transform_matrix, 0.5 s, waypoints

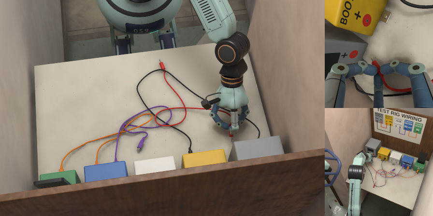R 590 176 41, 55 -4 -84, -83 7 -55, 8, tips 0 -12 131, 11 5 132, -10 5 132. Base. Camera 1126 -98 1328, -44 6 -90, 16 99 -1
matrix: -0.076 -0.833 0.548 0.590 -0.997 0.066 -0.039 0.176 -0.004 -0.549 -0.836 0.041; gripper: 0.008; thumb: 0.000 -0.012 0.131; index: 0.011 0.005 0.132; middle: -0.010 0.005 0.132
base: 0.000 0.000 0.000

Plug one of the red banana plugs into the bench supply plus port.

matrix: -0.053 -0.732 0.679 0.599 -0.999 0.039 -0.036 0.181 0.000 -0.680 -0.733 0.041; gripper: 0.000; thumb: 0.000 -0.006 0.128; index: 0.000 0.000 0.125; middle: 0.001 -0.001 0.125
